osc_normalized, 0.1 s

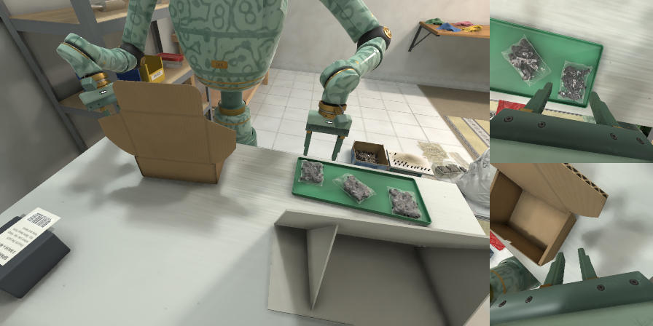R 422 -222 931, 14 35 -93, 76 -64 -13, 26. L 354 368 886, 18 0 -98, -8 -100 -2, 70. Base. Camera 903 255 1297, -73 -15 -66, -22 98 1

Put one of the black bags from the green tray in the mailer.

[0.000, 0.000, 0.000, 0.000, 0.000, 0.000, 0.53, 0.002, 0.000, -0.076, -0.001, 0.037, 0.000, -0.28, 0.000, 0.000, 0.000]
